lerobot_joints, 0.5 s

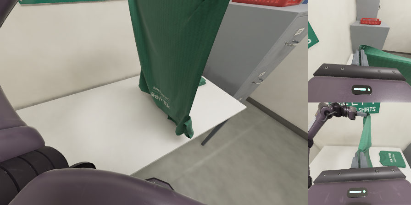R joints 146 48 -83 112 -52 23 -44, 412 17 624, 53 74 -41, 82 -58 0, 3. L joints 135 57 -105 69 -38 30 -87, 690 311 622, 81 -55 -21, -57 -82 -8, 3. Torso joints 706. Base. Head 18 48. Camera 130 26 615, 63 21 -75, 31 -95 0
{"right_j1.pos": 145.6, "right_j2.pos": 47.6, "right_j3.pos": -82.5, "right_j4.pos": 112.3, "right_j5.pos": -51.7, "right_j6.pos": 22.8, "right_j7.pos": -43.5, "right_grip.pos": 3, "left_j1.pos": 135.3, "left_j2.pos": 56.8, "left_j3.pos": -105.3, "left_j4.pos": 69.1, "left_j5.pos": -37.7, "left_j6.pos": 30.4, "left_j7.pos": -86.5, "left_grip.pos": 3, "t1.pos": 705.5, "forward.pos": 0.0, "left.pos": 0.0, "turn_left.pos": 0.0, "pan.pos": 18.1, "tilt.pos": 48.0}

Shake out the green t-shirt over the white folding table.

{"right_j1.pos": 142.9, "right_j2.pos": 46.3, "right_j3.pos": -81.2, "right_j4.pos": 118.1, "right_j5.pos": -45.0, "right_j6.pos": 23.3, "right_j7.pos": -40.8, "right_grip.pos": 5, "left_j1.pos": 138.6, "left_j2.pos": 67.6, "left_j3.pos": -106.8, "left_j4.pos": 77.5, "left_j5.pos": -42.0, "left_j6.pos": 31.3, "left_j7.pos": -92.0, "left_grip.pos": 5, "t1.pos": 704.6, "forward.pos": 0.1, "left.pos": -0.1, "turn_left.pos": 0.0, "pan.pos": 18.0, "tilt.pos": 48.0}
